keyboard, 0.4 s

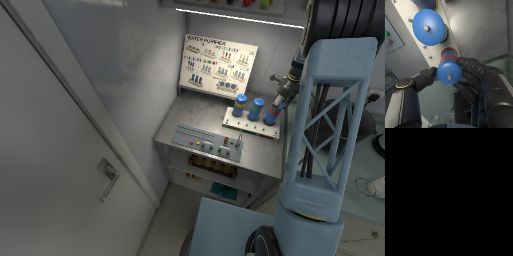R 464 694 658, -1 100 0, 70 1 72, 51, tips 0 -37 176, 30 26 177, 0 37 178, -30 20 175. Base. Camera 1674, 0 81 59, 100 0 0

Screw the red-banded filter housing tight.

> d1 s1 k1 e42 x15 thumb 0 1 -1
